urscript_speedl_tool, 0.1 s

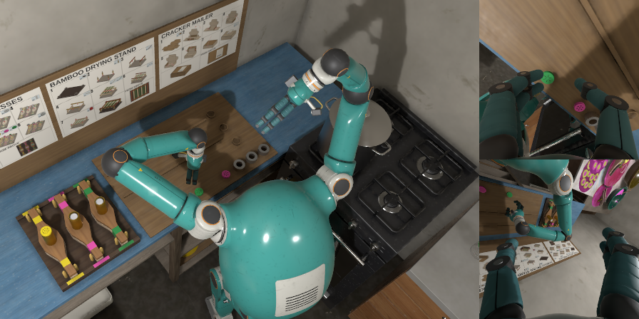R 209 964 776, -62 75 -25, -29 -51 -81, 126, tips 0 -75 146, 12 74 147, -12 74 147. L 21 1498 900, 0 100 -1, 10 1 100, 48, tips 0 33 145, 12 -32 147, -12 -32 147. Base. Camera 1600, 11 83 54, 99 -13 0

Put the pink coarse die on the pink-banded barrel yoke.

speedl(in_tool([0.000, 0.000, 0.000, 0.00, 0.00, 0.00]), a=5) # right
rq_move(0) # right
set_thumb([0.000, 0.000, 0.000]) # right
set_index([0.000, 0.000, 0.000]) # right
set_middle([0.000, 0.000, 0.000]) # right
speedl(in_tool([-0.199, 0.118, 0.039, 0.00, 0.00, 0.00]), a=5) # left
rq_move(158) # left
set_thumb([0.000, 0.000, 0.000]) # left
set_index([0.000, 0.000, 0.000]) # left
set_middle([0.000, 0.000, 0.000]) # left
set_base([0.000, 0.000, 0.00])
